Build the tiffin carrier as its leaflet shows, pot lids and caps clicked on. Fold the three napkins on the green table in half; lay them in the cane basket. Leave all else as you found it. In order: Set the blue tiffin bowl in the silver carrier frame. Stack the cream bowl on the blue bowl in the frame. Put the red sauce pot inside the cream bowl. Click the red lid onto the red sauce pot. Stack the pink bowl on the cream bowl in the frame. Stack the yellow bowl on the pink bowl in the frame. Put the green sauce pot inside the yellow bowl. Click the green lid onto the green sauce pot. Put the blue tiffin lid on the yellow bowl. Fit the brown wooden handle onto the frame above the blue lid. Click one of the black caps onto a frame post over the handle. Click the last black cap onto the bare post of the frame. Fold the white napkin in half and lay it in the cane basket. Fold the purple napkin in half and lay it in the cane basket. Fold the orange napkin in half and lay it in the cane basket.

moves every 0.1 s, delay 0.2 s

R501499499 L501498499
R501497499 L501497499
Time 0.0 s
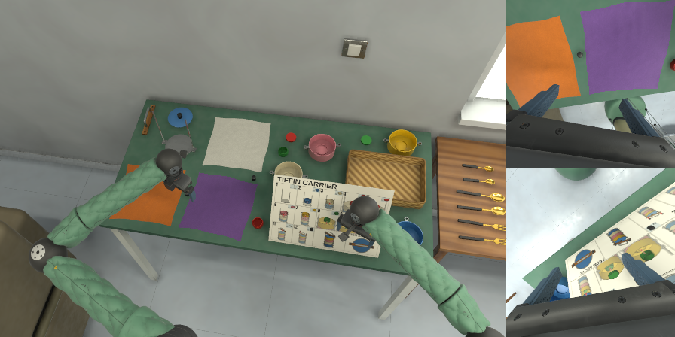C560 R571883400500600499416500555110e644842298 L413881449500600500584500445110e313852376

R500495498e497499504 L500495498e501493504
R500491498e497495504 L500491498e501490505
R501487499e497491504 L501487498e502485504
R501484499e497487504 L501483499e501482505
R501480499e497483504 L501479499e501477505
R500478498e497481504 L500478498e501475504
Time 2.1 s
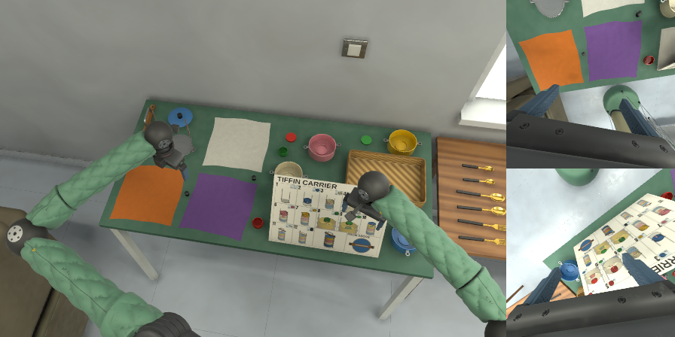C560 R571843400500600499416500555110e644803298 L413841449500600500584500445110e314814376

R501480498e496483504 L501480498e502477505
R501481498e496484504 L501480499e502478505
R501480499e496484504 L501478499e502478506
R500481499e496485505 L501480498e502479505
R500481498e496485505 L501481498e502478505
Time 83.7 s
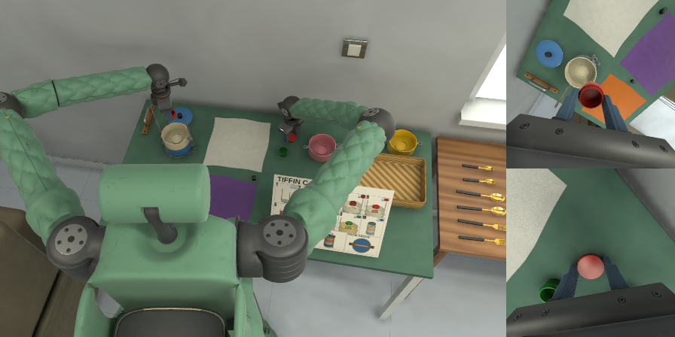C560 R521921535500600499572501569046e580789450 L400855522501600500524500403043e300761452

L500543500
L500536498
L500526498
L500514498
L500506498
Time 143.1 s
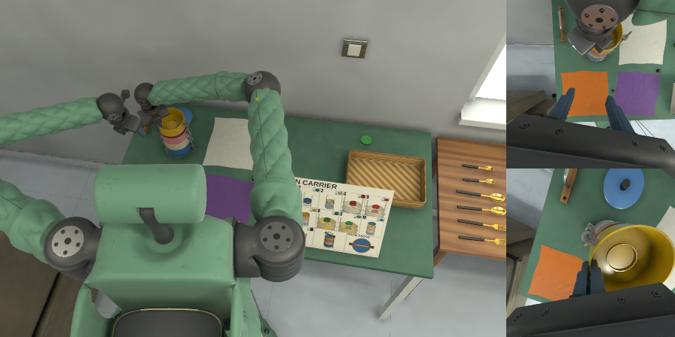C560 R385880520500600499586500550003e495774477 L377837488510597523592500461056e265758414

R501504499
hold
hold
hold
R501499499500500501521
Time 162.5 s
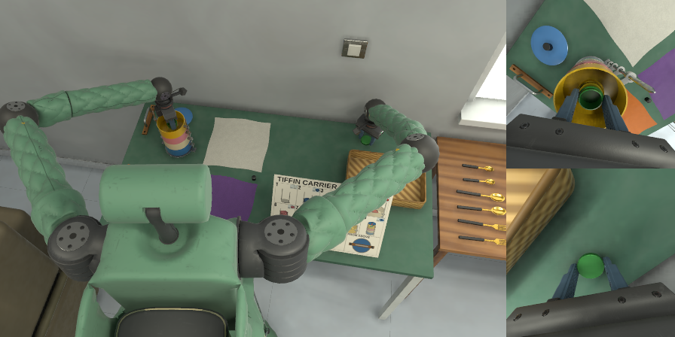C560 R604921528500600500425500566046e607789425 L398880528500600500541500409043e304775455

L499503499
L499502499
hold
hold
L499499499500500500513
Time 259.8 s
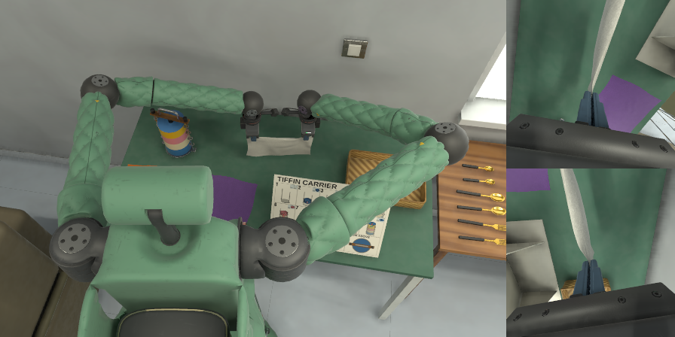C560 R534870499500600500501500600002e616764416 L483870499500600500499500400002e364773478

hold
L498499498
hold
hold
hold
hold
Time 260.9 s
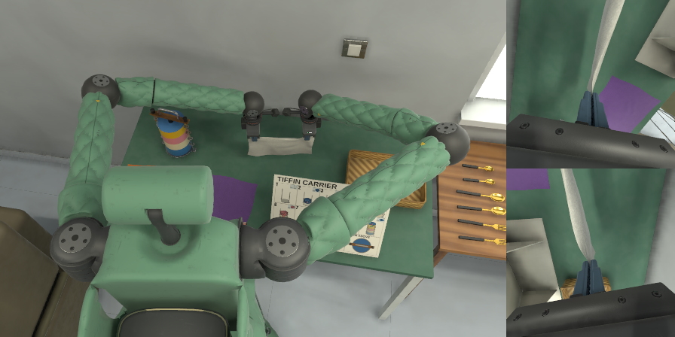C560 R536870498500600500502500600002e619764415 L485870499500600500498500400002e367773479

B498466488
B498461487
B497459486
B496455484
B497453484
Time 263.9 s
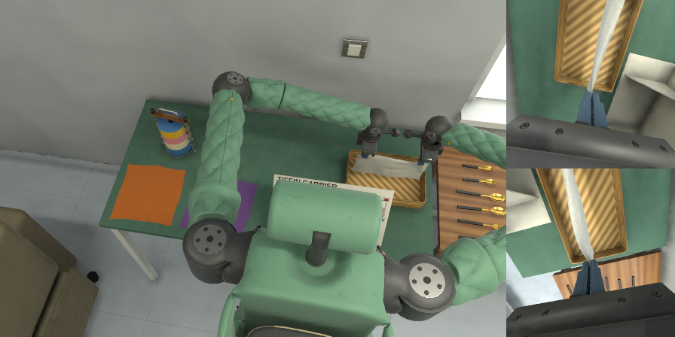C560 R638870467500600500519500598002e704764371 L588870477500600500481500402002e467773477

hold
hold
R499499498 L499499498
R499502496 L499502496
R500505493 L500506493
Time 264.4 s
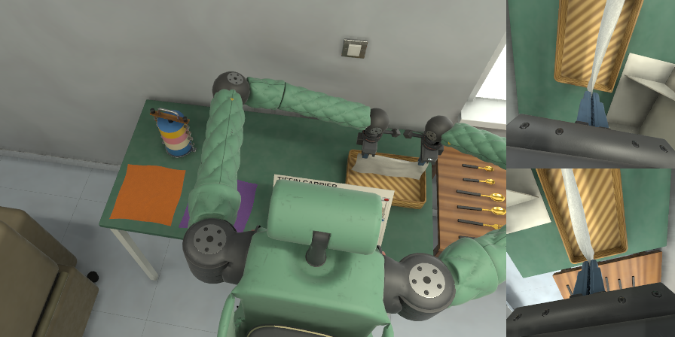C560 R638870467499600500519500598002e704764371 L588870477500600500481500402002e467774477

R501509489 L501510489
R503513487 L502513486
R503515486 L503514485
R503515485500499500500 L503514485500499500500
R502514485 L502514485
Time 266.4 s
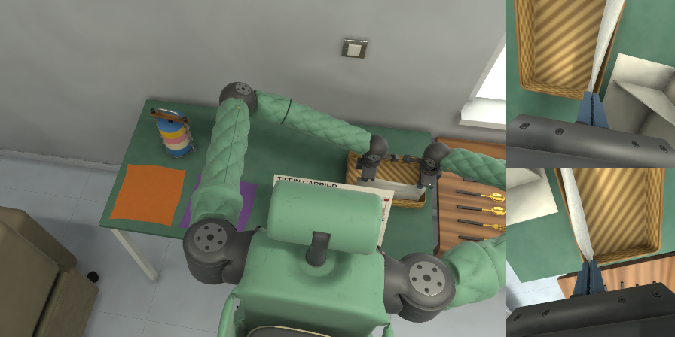C560 R638887452499600500518500598002e707770364 L588887461500600500482500402002e472784476

hold
hold
hold
hold
L499499499
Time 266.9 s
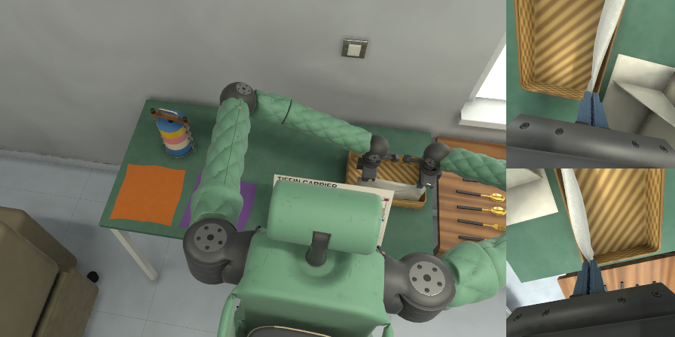C560 R638887452500600500518500598002e707770364 L589887461500600500482500402002e472784476

hold
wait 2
R499501501 L499501501
R499504504 L499504504
R499508508 L499508508
R499510512 L499510512
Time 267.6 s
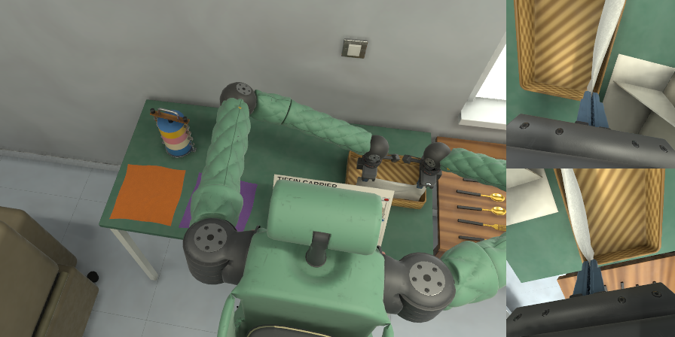C560 R638887452499600500518500598002e706770365 L589888462500600500482500402002e472784476

R499513515 L498513515
R499515516 L498515515
R498516516 L498516516
R498515516 L499516517
R499514516 L499515516e511513498
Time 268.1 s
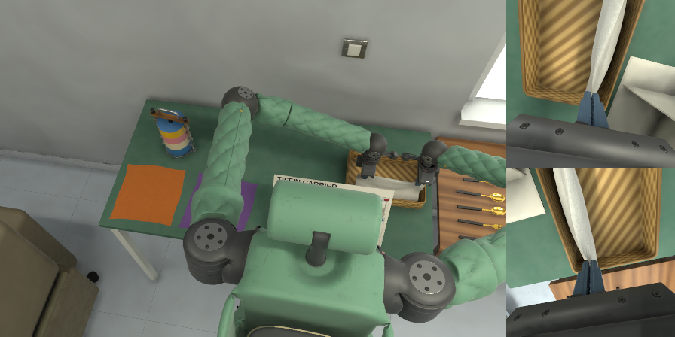C560 R640894459499600500518500598002e704774371 L590894469500600500482500402002e473789475

R499515516e484509520 L499515515e512512498
R499515517 L499515517e514514498
R498515517 L498516517e513516497
R499516516 L498516517e513516497
R499515516 L499515516
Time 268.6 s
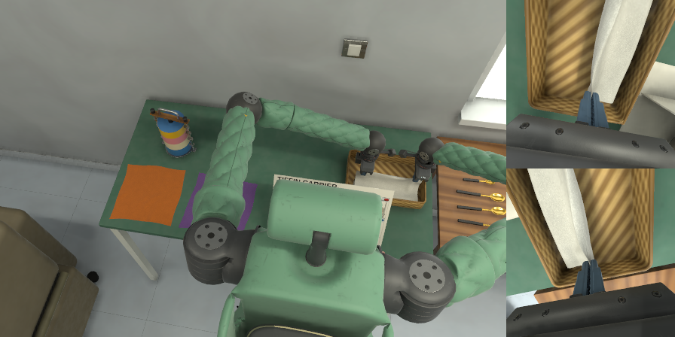C560 R641904469499600500518500598002e699778380 L592904478500600500482500402002e477794473

R499515516 L499515516
R498515517 L499515516
R499514515 L499514515
R499511513 L499512513
R499507509 L499508509
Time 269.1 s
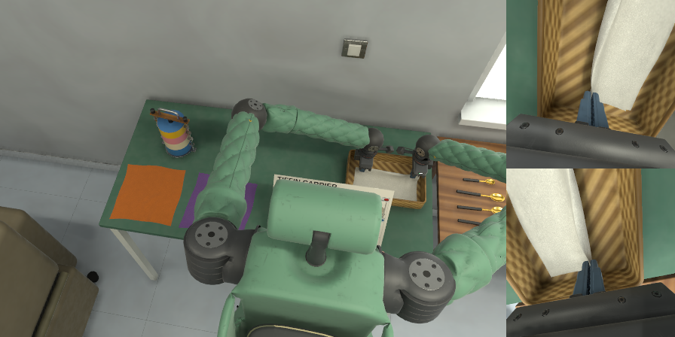C560 R643913478499600500518500598002e694783388 L593913487500600500482500402002e480800471

R499505505 L499504506
R499502502 L499501502
hold
hold
R499498498500500500518 L499499499500500500518
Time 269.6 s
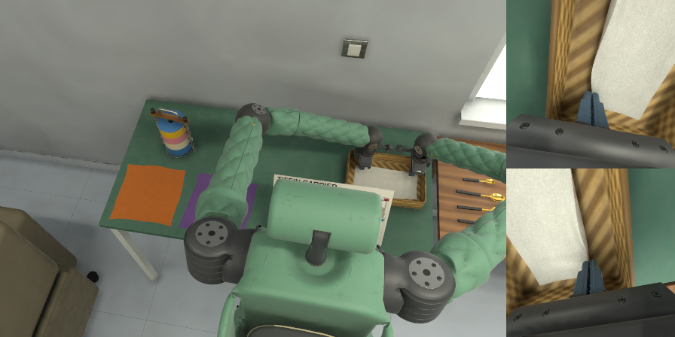C560 R644918483499600500518500598002e691787391 L594918492500600500482500402002e483804470

hold
hold
hold
R499498499
hold
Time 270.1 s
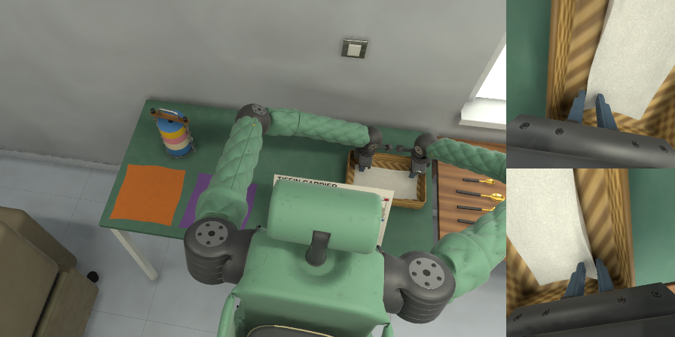C560 R644918483499600500518500598020e691787391 L594918492500600500482500402020e483804470

hold
R499496502 L499496502
R499494505e490501508 L499494505
R499489507 L499489507
R500484506 L499485506
R500480502 L498480503
R499475499 L499474500
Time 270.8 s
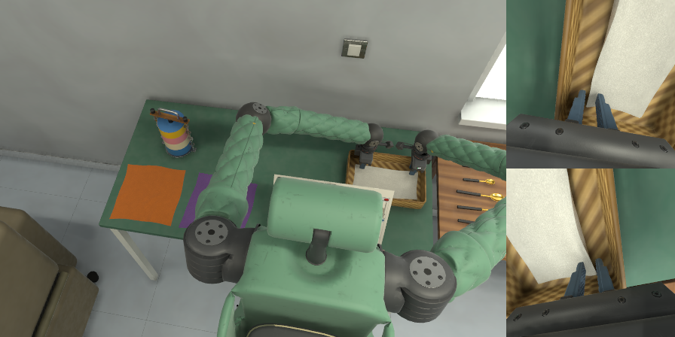C560 R644916485499600500518500598020e690785393 L595916494500600500482500402020e484802470

R499472497 L499472497e501489503
R499472497 L500473495e503489503
R499474496 L499474495e501491502
R499474496 L499474496e501492502
R499474495 L499475496e502491502
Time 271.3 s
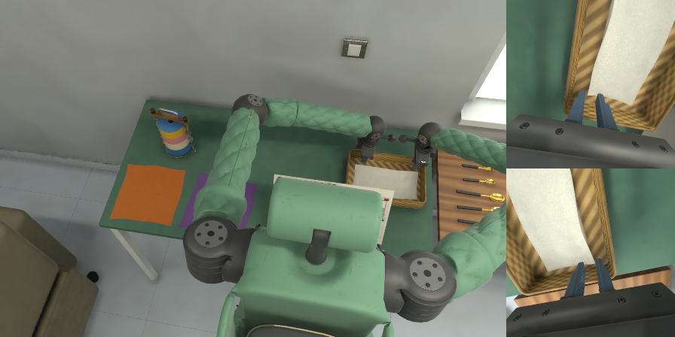C560 R644903485499600500518500598020e693779389 L595903494500600500482500402020e481795472

R499474496 L499474496
R499475496 L499475496
R499480495 L499480495
R499484496 L500484497
R499488498 L499488498
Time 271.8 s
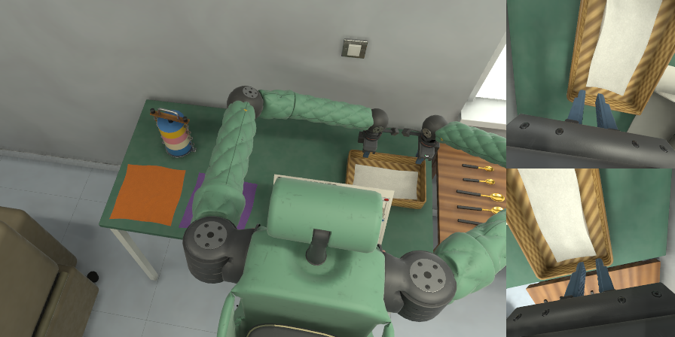C560 R644890484499600500518500598020e697773385 L594890493500600500482500402020e477787475

L499493498
R499497499
hold
hold
hold
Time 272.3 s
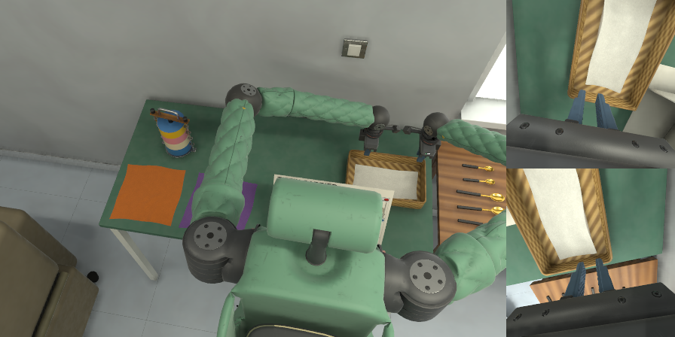C560 R644887483499600500518500598020e698771384 L594887492500600500482500402020e476785475

B499506500
B497518500
B495531500
B494543500
B493552499
B492559499
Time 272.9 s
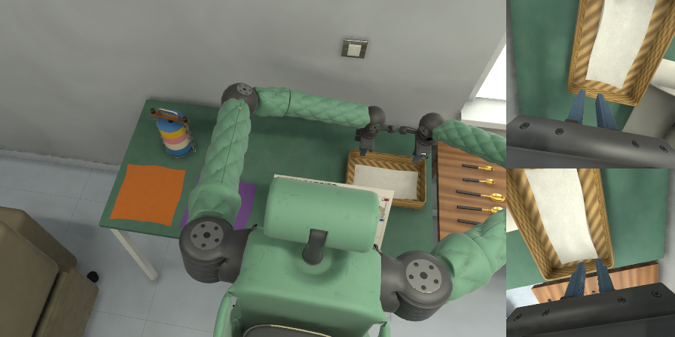C560 R638888484498600500518500598020e690771385 L588887493499600500482500402020e468785475

B491565501
B491563501
R505503501500500500500 B490562502
B491555502
L503501501 B492547502
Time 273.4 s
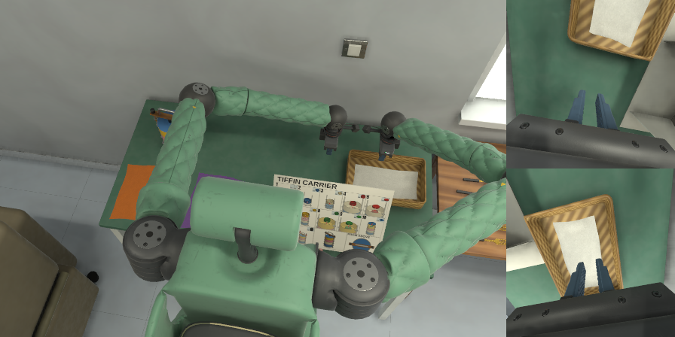C560 R604885485500600500518500598020e659771386 L554886494501600500482500402020e436785477

B494536502
B495526501
B498512501
hold
hold
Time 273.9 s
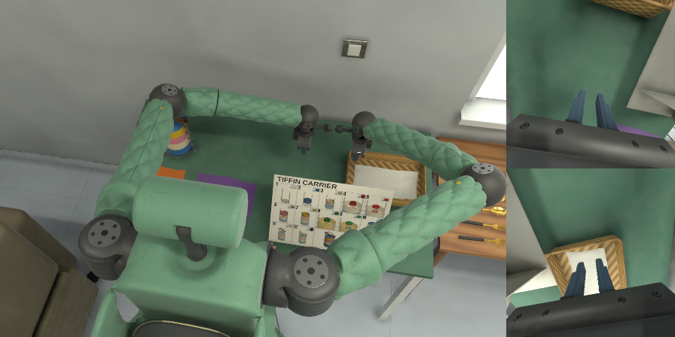C560 R581887487500600500518500598020e636771387 L531887496500600500482500402020e415785477

hold
hold
hold
R496496498500500500520 L490496497500498500520
L484496496500496500500
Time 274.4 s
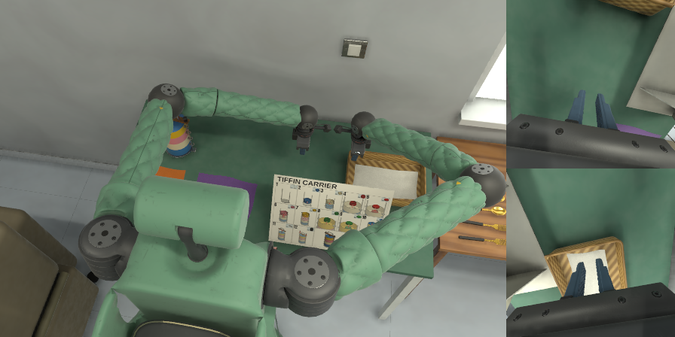C560 R581887487499600500518500598020e635771388 L531887496500600500482500402020e413785478

L475496496500494500500
R499499499 L468496495500491500500
R493498499500499500500 L460495495500489500500e470497496
R484497499500497499500 L455494493500488500500
R473495499500495499500 L453493493500488500500
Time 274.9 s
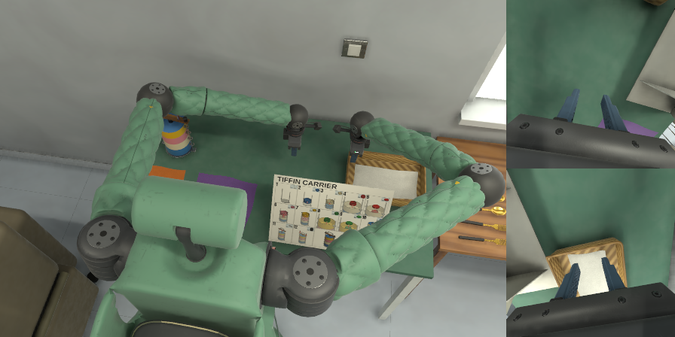C560 R580887487499600500518500598040e635771388 L521886496500600500491500400040e403784479

R463494499500494500500 L452494493500488500500e464499491
R456493499500493500500 L453494493500488500500e465496490
R451492500500492500500 L453494493500487500500e464499488
R448492500500491500500 L453494492500487500500e465500487
R448492499500491500500 L454495489500486500500e466499486
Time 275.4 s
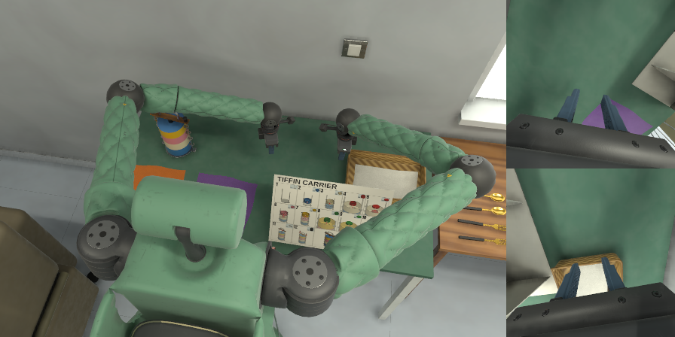C560 R566885490500600500509500600040e630771396 L496883498500600500514500401040e380780478

R449492499501491500500 L461497480500485500500e467499485
R448492499501491500500 L465500470499483500500
R449492499500491500500e462504528 L471503464499482500500
R448492499500491500500e461503527 L474504460500482500500
R448492500500491500500e458504527 L476505458500482500500
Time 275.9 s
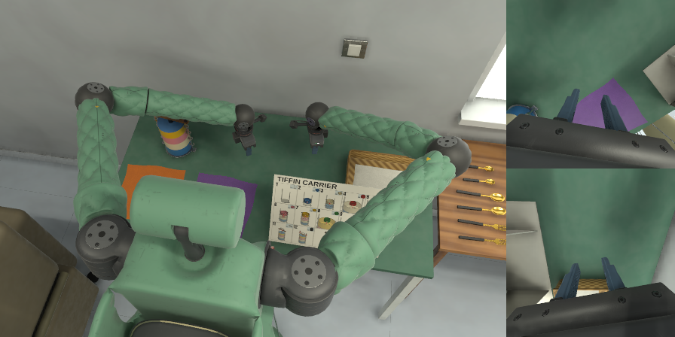C560 R539882495500600501492499600040e618771411 L473882494500600500540500408040e358778473

R449493499500491500500e458506525 L477505459500482500500
R448493498500490501500e458507523 L477505459499481500500
R449494496500488501500e458508521 L477505459499481500500
R453496493500485500500e459508519 L477505459500482500500
R457499489500483500500e463507516 L480507458500483501500
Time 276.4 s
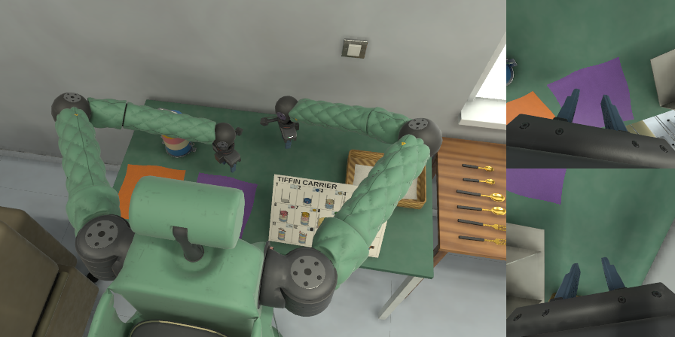C560 R512879501500600500475500597040e602771427 L456885475500600500569500427040e340781466

R460500488501481500500 L485510456500484501500
R462500488501481500500 L492513457500485500500
R463501487500482500500 L497517456499487500500e493519489
R463502487500482500500 L500518457499488500500e498520492
R463501487500481501500 L502519458500489500500e499522492
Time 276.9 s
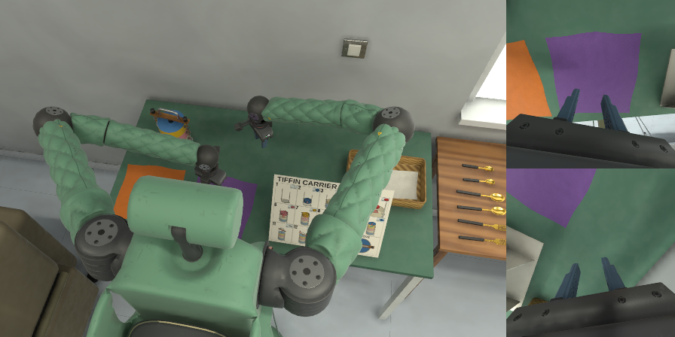C560 R488878500500600500446500584040e586772438 L443890456500600501588500452040e326787457

R462502486500481501500 L502521458500489500500e500525491
R464503485500482500500 L501525463500491500500e502526491
R467508482500482500500 L501532470500493500500e503526493
R474517477500482500500 L501535482500496500500e506523496
R482527470500482500500 L501533493e508519499
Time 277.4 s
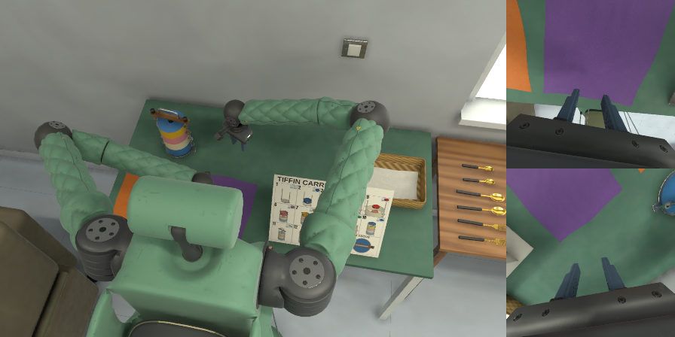C560 R466880498500600500420500561040e570774445 L438902435500600500596500472040e324799452

R487532466500483500500 L501526499
R491536467500485501500 L501518500
R493539473500489501500 L501508499
R496543480500492500500
R498542489501495500500
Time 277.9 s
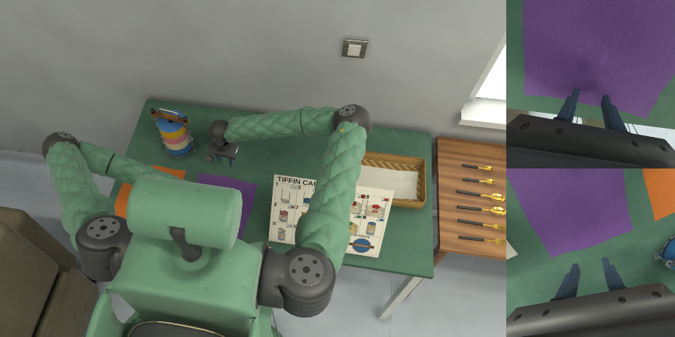C560 R453895485500600500405500532040e561783448 L437918430500600500597500475040e326809450

R500537496
R501528498
R501519499
R501509499
hold
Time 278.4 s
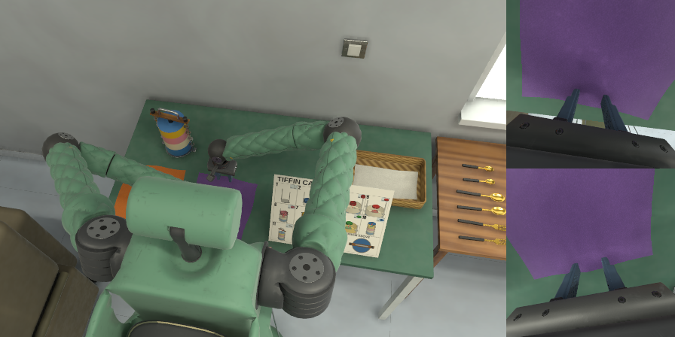C560 R451916480500600500403500525040e555797447 L437919430500600500597500475040e326809450

hold
R501499499 L502500499
R502500499 L503501499
R504501499 L503502499
R504502499 L503502499
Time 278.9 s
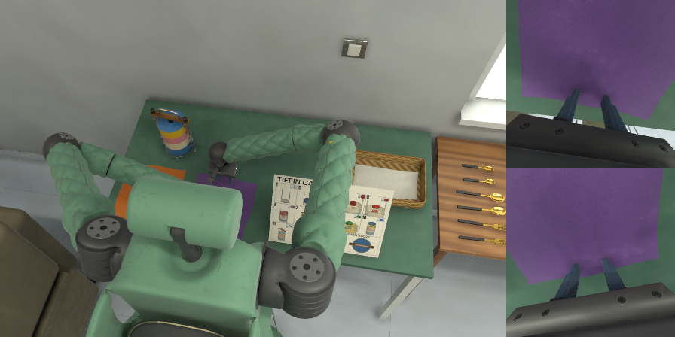C560 R451919480500600500403500525040e554798447 L438919430500600500597500475040e326810450

R503504499 L503503499
R502504499 L502504499
R501503499 L501503499
R501502499 L500502499
hold
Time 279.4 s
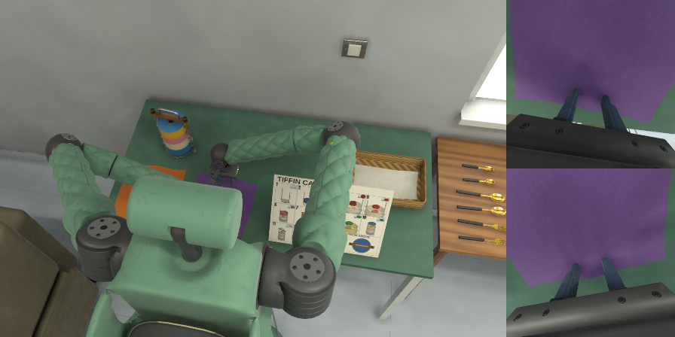C560 R452921480500600500403500525040e555800446 L439921430500600500597500475040e328811450

hold
R501501499499500500497 L500502499500500500497
Re497503499
hold
R501501499500500501497 L501502499500500500497
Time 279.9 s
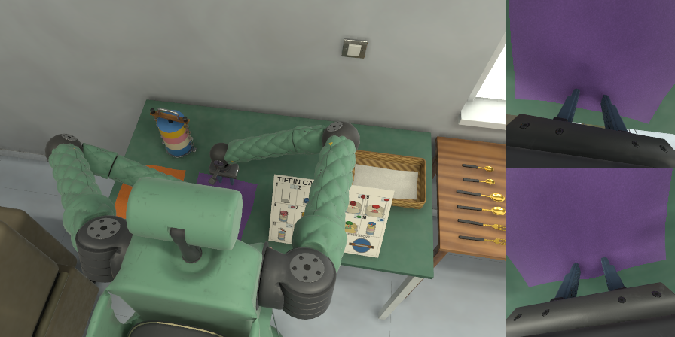C560 R452921480500600499403500525038e554800446 L439921430500600500597500475038e328811450

hold
R501501499500500500497 L501502499500500500497
hold
R500501499500500501497 L500502499500500500497
hold
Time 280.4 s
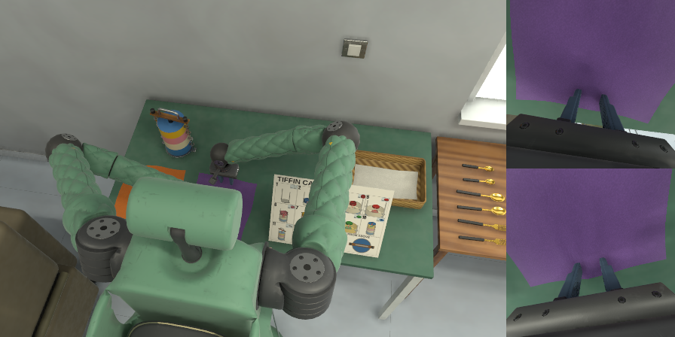C560 R452921480500600499403500525033e554799446 L439921430500600500597500475034e328811450

R501501498500500500497 L501502499501500500497
hold
R500501499500500501497 L500502499500500500497
hold
R501501498500500500497 L501502499500499500497
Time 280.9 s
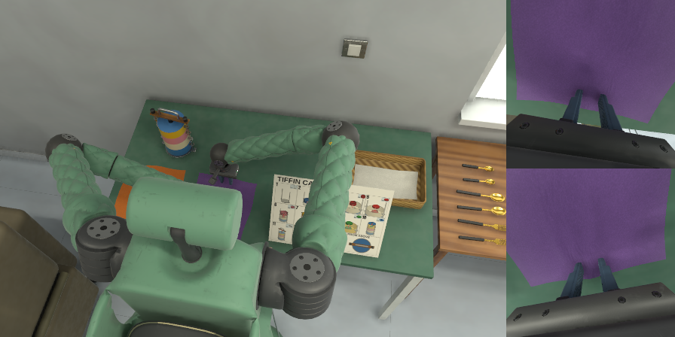C560 R452921480500600500403500525026e554799447 L439921430500600500597500475028e328811450

hold
R500501499500500501497 L500502499500500500497
hold
R501501499500500500497 L501502499501500500497
hold
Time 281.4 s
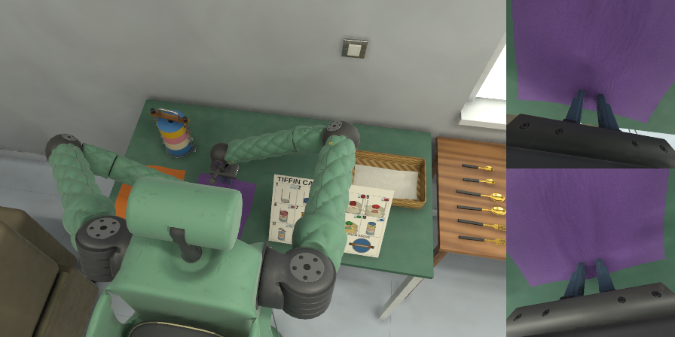C560 R452921480500600500403500525021e554799446 L439921430500600500597500475024e328811450

R500501499500500501497 L500502499500500500497
hold
R501501498500500500497 L501502498500500500497
hold
R501501499500499500497 L500502499500500500497
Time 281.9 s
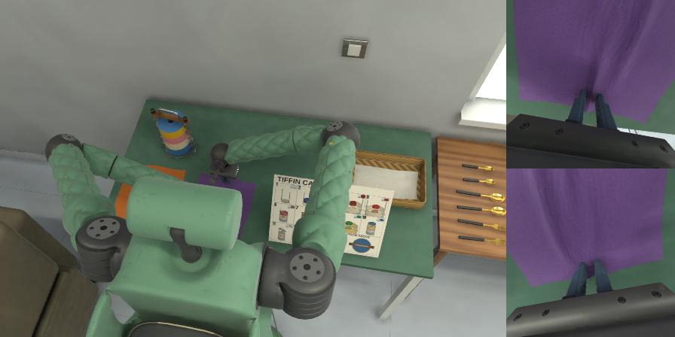C560 R452921480500600500403500525014e554799446 L439921430500600500597500475018e328811450

hold
R502501499500500500497 L501502498500500500497
hold
L501502498500500500497
hold
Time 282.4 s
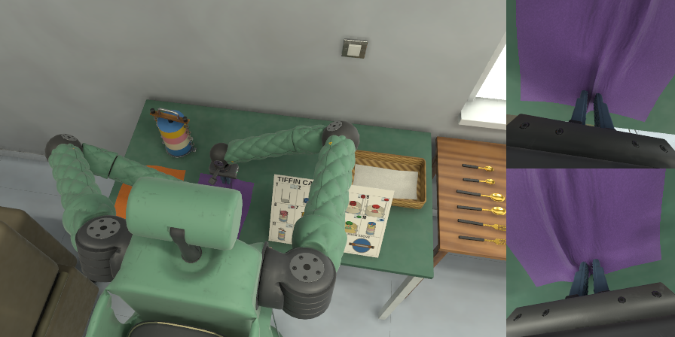C560 R452921480500600500403500525010e554799447 L439921430500600500597500475013e328811450

L501502498500500500497
hold
L500502498500500500497
hold
hold
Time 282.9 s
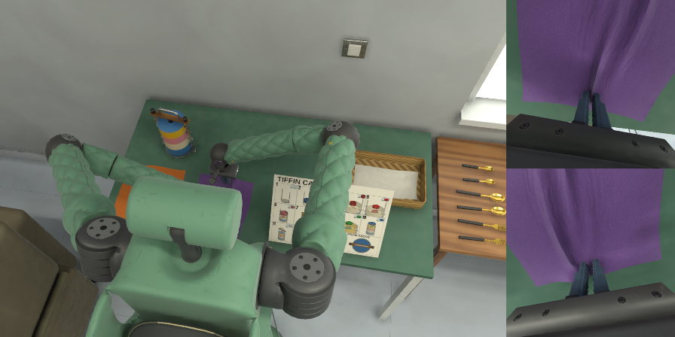C560 R452921480500600500403500525010e554799446 L439921430500600500597500475002e328811450

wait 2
R501500499500500500540
R501497499500500500540
R502494499500500500540
R502491499500500500540
R501490498500500500522
R500489499
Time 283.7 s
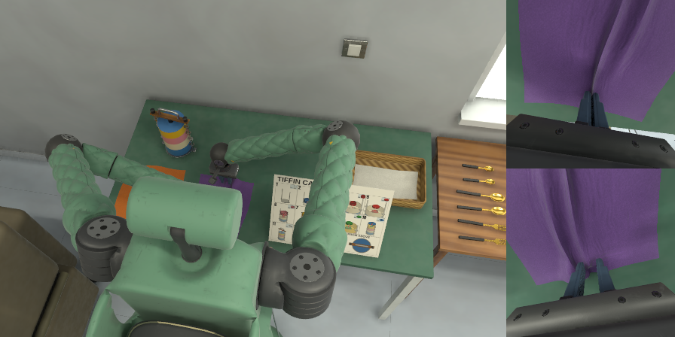C560 R452920480500600500403500525032e555799446 L439921430500600500597500475002e328811450

R500491499
R501494499
R501496499
hold
hold
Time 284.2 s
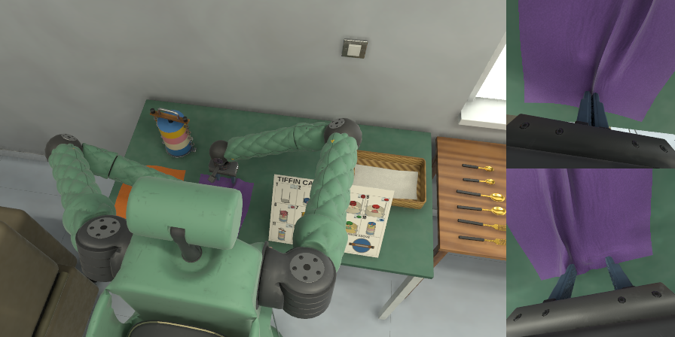C560 R452916480500600500403500525054e556796447 L439921430500600500597500475002e328811450

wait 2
R502499499500500500497
R504500498
R506500497
R507501497
R506502497500500500497
